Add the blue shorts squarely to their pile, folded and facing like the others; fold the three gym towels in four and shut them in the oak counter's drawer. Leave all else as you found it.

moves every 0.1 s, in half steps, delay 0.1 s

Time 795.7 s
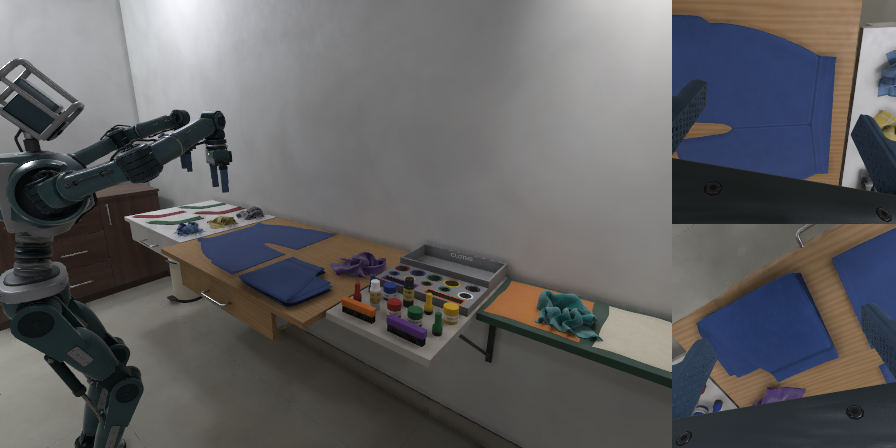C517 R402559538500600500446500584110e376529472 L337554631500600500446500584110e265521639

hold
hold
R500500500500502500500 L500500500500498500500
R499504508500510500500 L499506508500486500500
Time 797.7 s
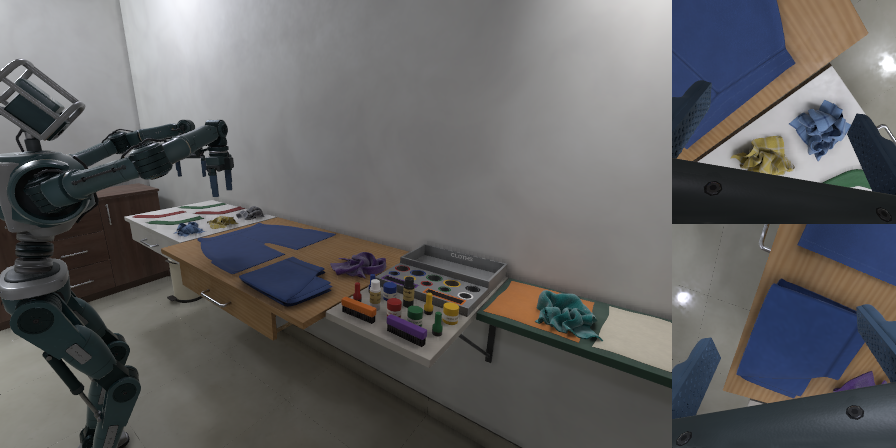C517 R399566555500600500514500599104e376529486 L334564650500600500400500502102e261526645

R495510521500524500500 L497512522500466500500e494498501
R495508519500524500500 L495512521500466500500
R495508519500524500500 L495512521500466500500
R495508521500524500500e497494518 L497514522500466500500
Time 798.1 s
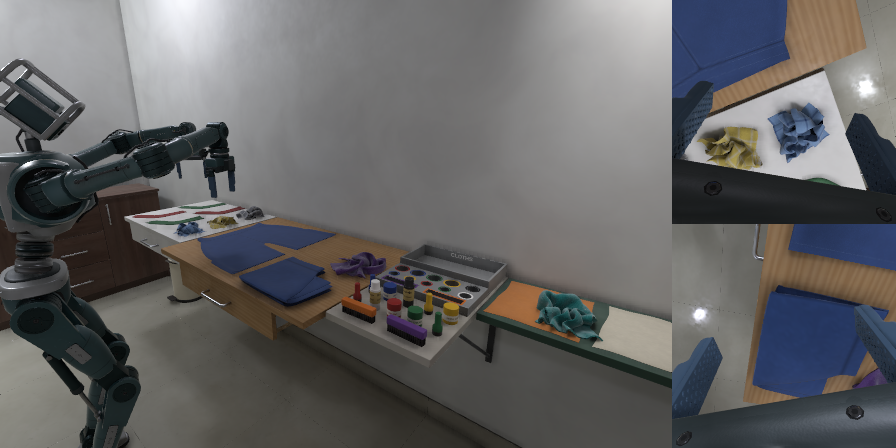C517 R398568560500600500531500595101e376529490 L333567655500600500403500477101e260526646

R497508520500522500497e498496516 L497512520502468500497
R498504512502514500497e499496508 L498506512502480500500
L499502504500492500497
hold
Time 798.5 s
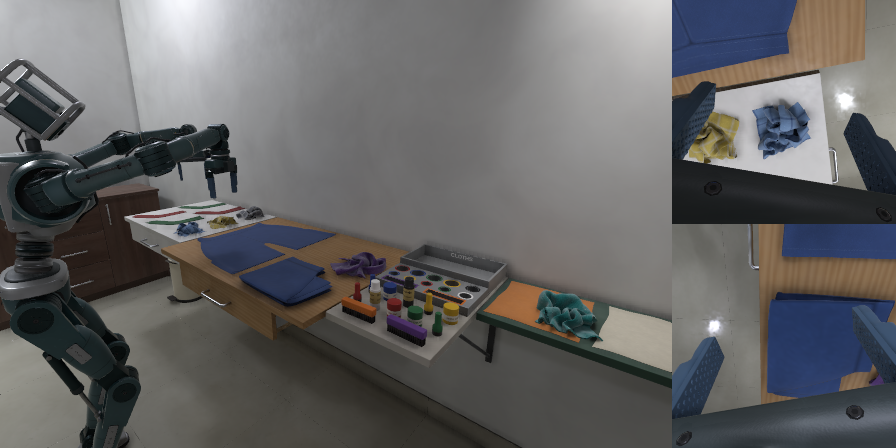C517 R397569563500600500544500590098e376528493 L333569658500600500409500459098e260527646

hold
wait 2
R497528504500502500495 L500526502500496500495
R497556508500504500489 L499554504500492500489
R499568508498506500500 L499568506500488500500
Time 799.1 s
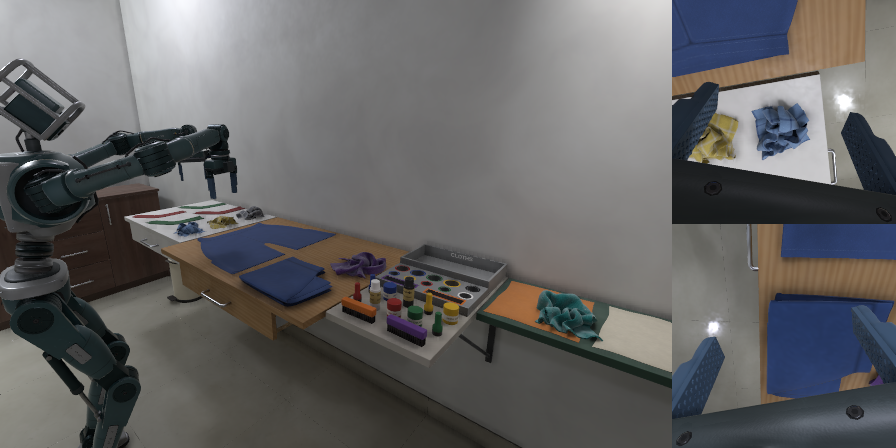C517 R397571563500600501544499590093e376529492 L333571658500600500409500458093e260528647

R499566508498508500494 L499566506500488498494
R497566508500508500500 L497566504500488498500
R497566508500506500494 L497566506500490500494
R497564508500506500500 L499566506500490500500
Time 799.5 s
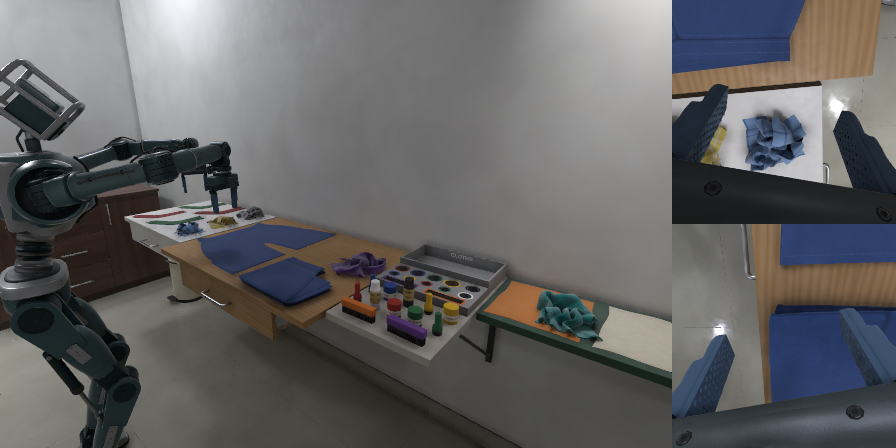C517 R396586565500600500549500587081e377535493 L333586659500600500414500450081e258534649

R497564508500506500495 L501566506500488500495
R497566508500506498500 L499566506500488500500
R497566508500506498494 L499564504500488500494
R499564508502506500500 L499564504502488500500
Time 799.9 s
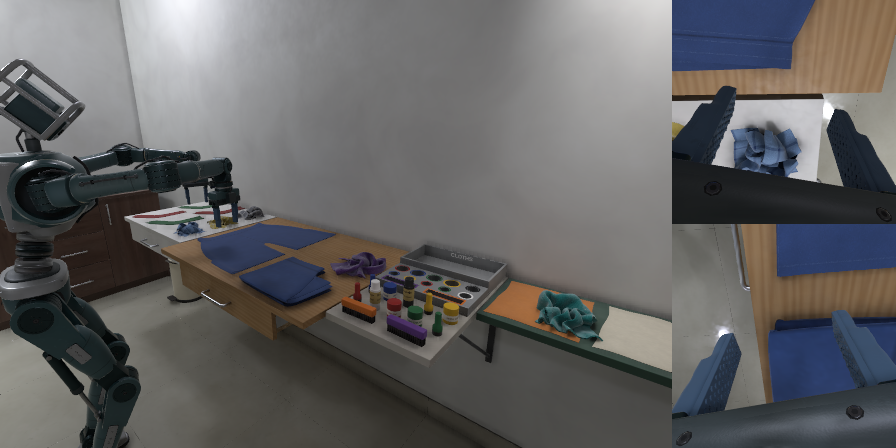C517 R396600567500600499553500585070e378541494 L333600661500600500418500442070e258541650

R499564508502508500494 L499564506502490500494e502524500
R497566508500508500500 L499566506500490500500e506522499
R497566508500506500494 L499564506500488498494
R497566508500506500500 L499566506500488498500
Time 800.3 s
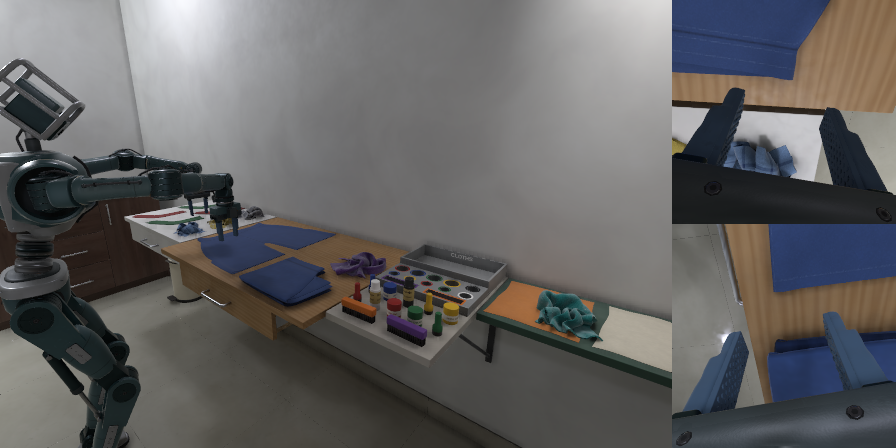C517 R395614568500600500557500582058e378548496 L333614662500600500423500436058e259546650

R497564508500506500494 L499564506500488500494
R497564508500506500500 L499564504500488500500
R499564508500506500494e495524518 L499564506500488500494
R499566508500508500500 L499566506500490500500
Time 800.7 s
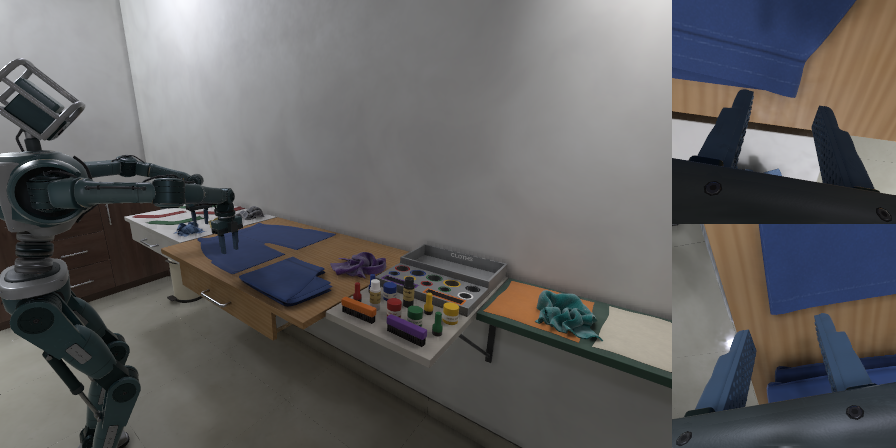C517 R394629570500600500561500579046e378554500 L333628663500600500430500429046e261553650

R497560508500506500500 L499560506502490500500
R497538504 L499538504
L500512500500498498500
hold
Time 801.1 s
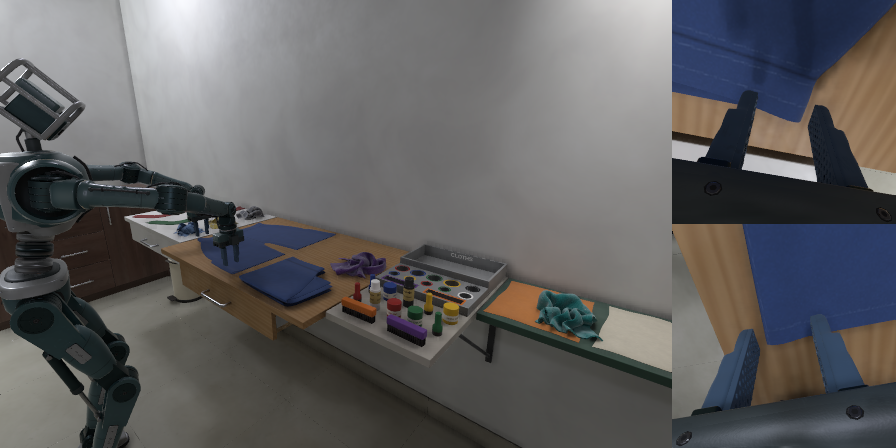C517 R394641571500600499564501577040e377560503 L332640664500600500435500424040e263559648

L500498500500500500500
hold
hold
L500500500
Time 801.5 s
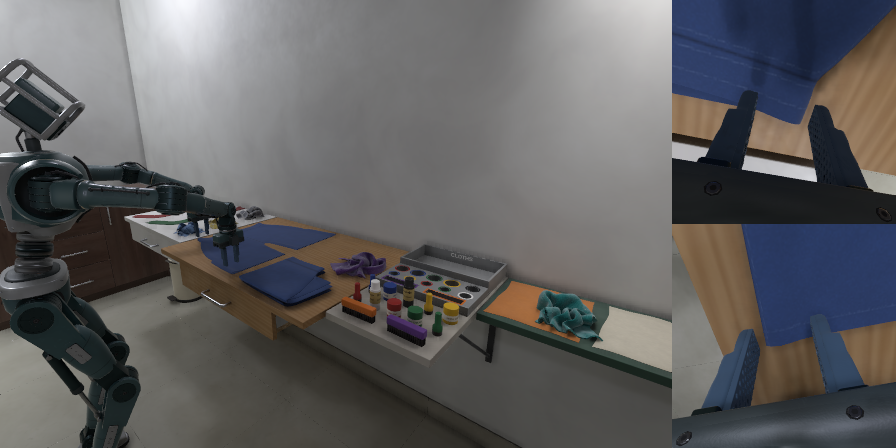C517 R394641571500600500564500577040e377560503 L333640664500600500435500424040e263559648

R500504500500502500500 L500504500
R502510500 L500510500
R502512500 L500512500
R502512500 L500512502
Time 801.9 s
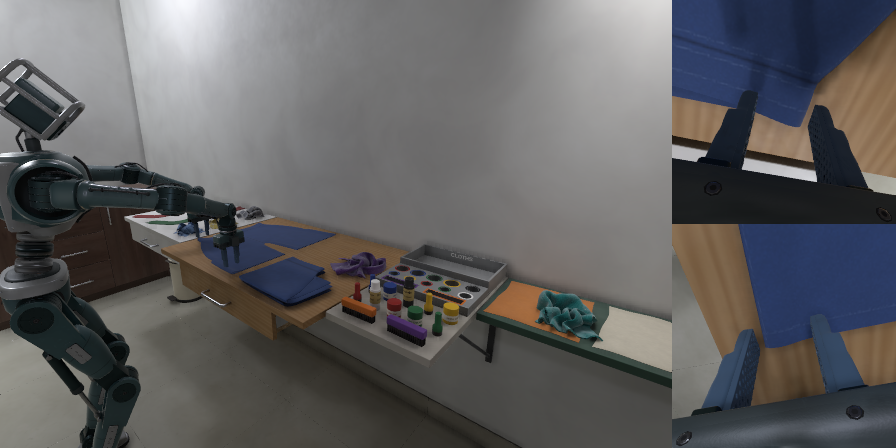C517 R394642571500600500565500576040e377560504 L333642664500600500435500424040e263560648

R500510502 L498512500
R502510502 L498512500
R502510502 L500512500
R502512500 L500512500
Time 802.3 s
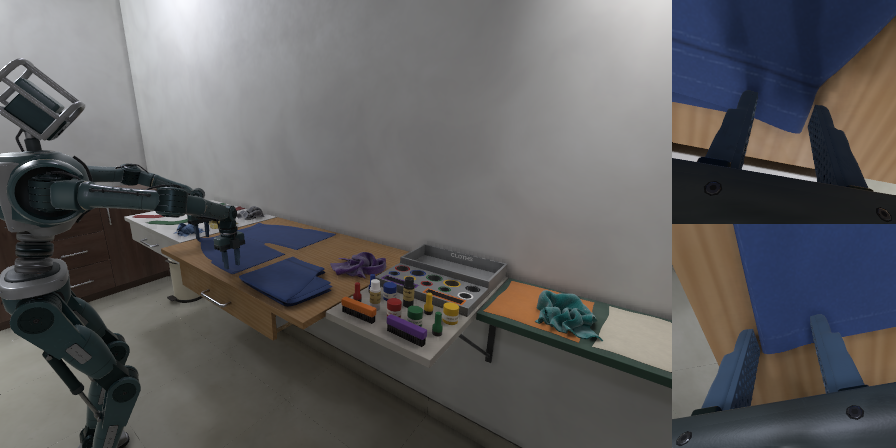C517 R395644571500600499565500576040e376562504 L332644664500600500435500424040e264561648

R500512500 L500510500500498500500
R500512502 L500510500
R502510502 L500512500
R502510500502502498500 L500512500
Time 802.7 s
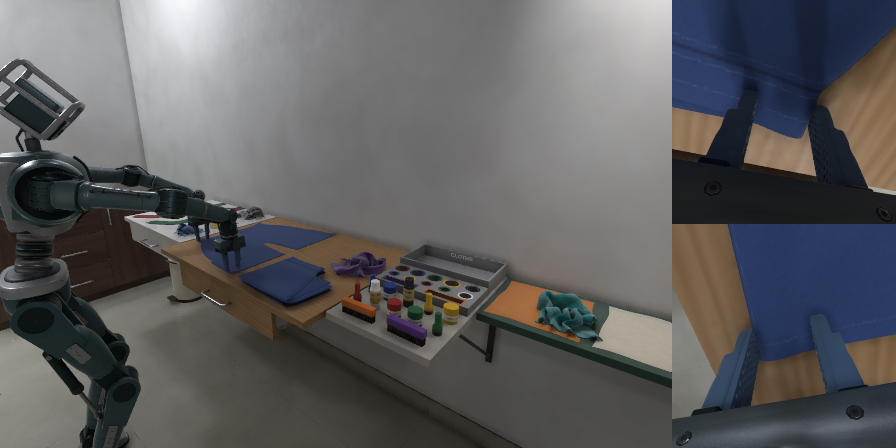C517 R395647572500600500565500576040e376563505 L332647664500600500436500424040e264563647

hold
R500502500500500500500
hold
hold
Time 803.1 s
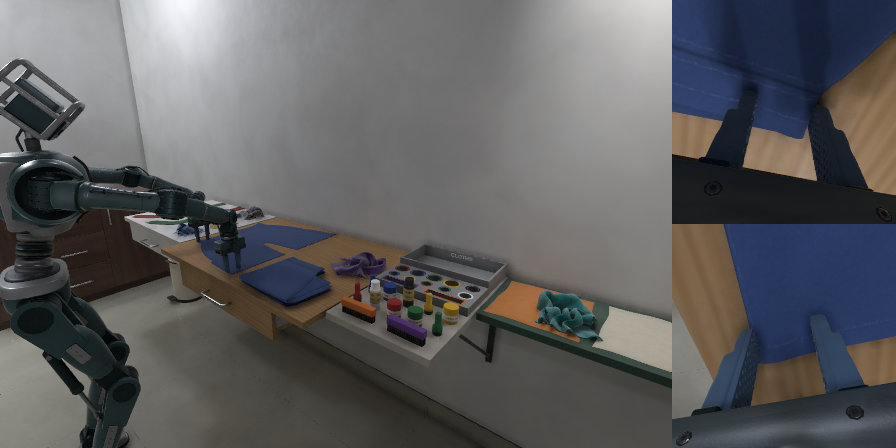C517 R395648572500600500565500576040e376564505 L332648664500600500435500424040e265564647

L500502500
R500502500 L500504500
R500506500
R500508500 L500504500
R500508500 L500506500
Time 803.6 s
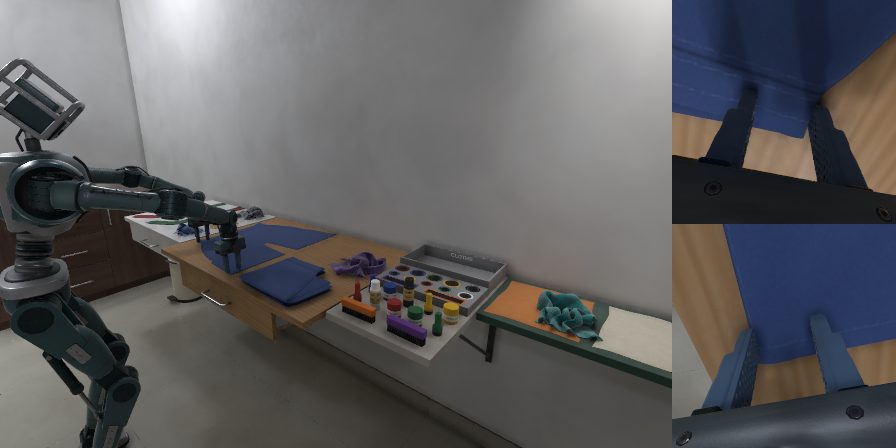C517 R395648572500600500565500576040e376564506 L332648664500600500435500424040e265564647

R500508500
R500508500 L500508500
R500508500
hold
hold
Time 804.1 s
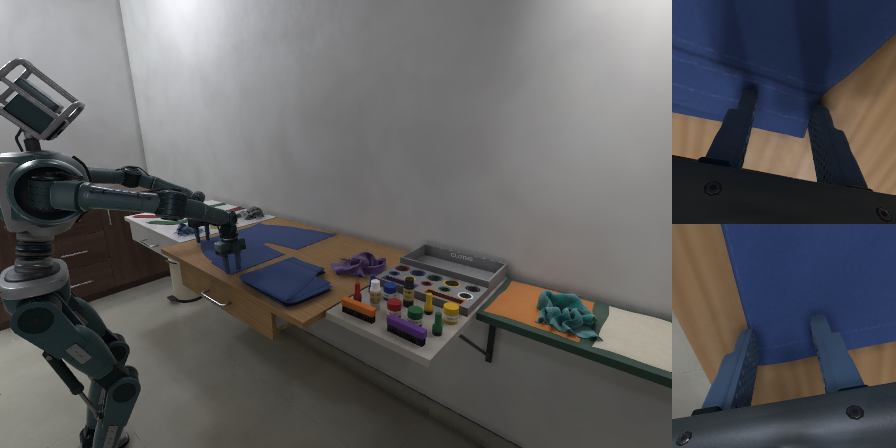C517 R395649572501600500565499576040e375565506 L332648664500600501436501424040e265564647

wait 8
R500508500500500500496 L500508500498500502496
hold
hold
R500508498
R500508498498500502496 L498508498500500500496
